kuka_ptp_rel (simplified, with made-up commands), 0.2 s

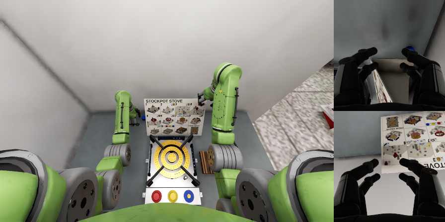R joints 4 -16 83 62 118 150 28, 530 -230 328, 28 -2 -96, 7 100 0, 42, tips 18 -29 147, 18 29 147, -18 30 146, -18 -30 147. L joints 6 9 27 69 54 -133 -136, 537 226 108, 0 -9 -100, 100 1 0, 50, tips 19 33 146, 18 -33 146, -18 -33 147, -18 33 146. Torso joints 831. Base. Head 0 55. Camera 104 0 847, 57 0 -82, 0 -100 0

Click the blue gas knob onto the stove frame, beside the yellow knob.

R: PTP_REL {A1 0.01, A2 0.08, A3 -0.60, A4 0.36, A5 0.30, A6 -0.35, A7 0.29}
R: GRIP(42.8)
L: PTP_REL {A1 -1.76, A2 8.19, A3 -6.23, A4 -6.51, A5 -5.19, A6 7.85, A7 -3.75}
L: GRIP(50.2)
SET_torso({t1 2.2})
